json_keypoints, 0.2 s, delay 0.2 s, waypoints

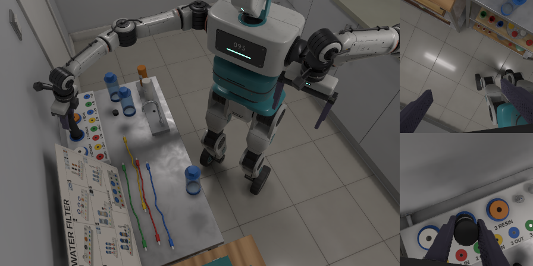R 642 -479 981, 11 -24 -97, -91 -41 0, 38. L 325 296 1228, 0 0 -100, 0 -100 0, 128. Base. Camera 989 378 1962, -49 -32 -81, -55 84 0
{"right": {"points": [628.8, -449.9, 1096.7, 668.2, -466.8, 980.9, 615.3, -490.3, 980.9]}, "left": {"points": [325.5, 296.4, 1347.6, 325.4, 222.4, 1227.6, 325.4, 370.4, 1227.6]}, "base": [0.0, 0.0, 0.000]}

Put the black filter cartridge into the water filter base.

{"right": {"points": [629.6, -451.0, 1099.2, 675.3, -463.0, 982.9, 607.9, -493.3, 983.0]}, "left": {"points": [325.1, 297.0, 1347.9, 325.2, 223.0, 1227.9, 325.1, 371.0, 1227.9]}}
